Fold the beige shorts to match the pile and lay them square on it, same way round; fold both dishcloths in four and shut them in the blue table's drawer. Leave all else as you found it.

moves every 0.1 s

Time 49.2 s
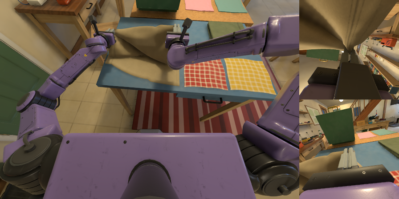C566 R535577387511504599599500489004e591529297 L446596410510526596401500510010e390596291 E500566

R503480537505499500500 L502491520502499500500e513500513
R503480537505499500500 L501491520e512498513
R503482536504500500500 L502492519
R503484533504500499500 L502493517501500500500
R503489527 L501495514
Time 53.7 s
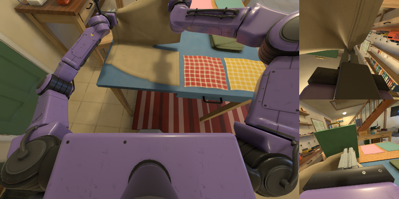C566 R539557425510490599600500490004e582540307 L449584434510517598400500510010e406589306 E500566

hold
hold
hold
hold
hold
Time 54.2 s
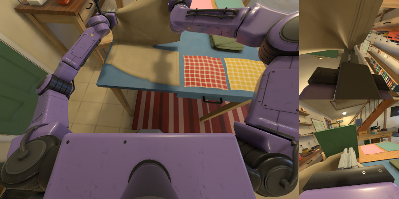C566 R539557425510490599600500490004e582540307 L449584434510517598400500510010e406589306 E500566

hold
hold
hold
hold
hold
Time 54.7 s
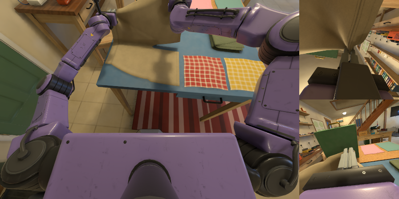C566 R539557425510490599600500490004e582540307 L449584434510517598400500510010e406589306 E500566

hold
hold
hold
R500502497 L500502496
R500505493 L500505492
R499510488e503496497 L499508487
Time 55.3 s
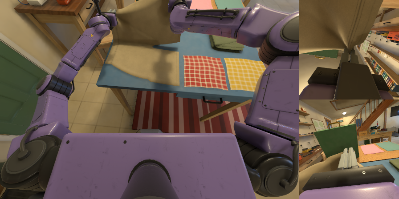C566 R538558424510490599600500490004e583540306 L449585433510517598400500510010e405590306 E500566

R499513483e504495496 L498511483
R499517480e505495496 L497513479
R499519477 L497516477
R499521475 L498515478e486515483
R498522474 L498515479
